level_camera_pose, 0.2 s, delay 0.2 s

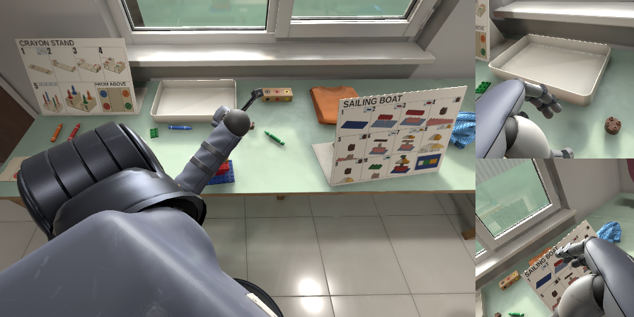R 369 219 190, -53 53 66, 77 -4 64, 96, tips 15 -12 123, 21 106 124, 4 106 125, -13 107 122, -28 104 102. L -11 574 563, 30 87 38, 72 5 -69, 48, tips 15 -15 125, 24 -78 125, 7 -78 126, -10 -40 65, -21 -39 59. Base. Head 49 54. Camera 1454, 0 81 58, 100 0 0
R592555298447553566577496564096t500500500i500500500m500500500r500500500l500500500 L497644391530587538572505431048t500500500i500500500m500500500r500500500l500500500 B500500500 E500500

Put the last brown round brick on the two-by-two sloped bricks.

R592555298447553566577497564096 L511651409515591540593500464048t501500499i500501500r500500501
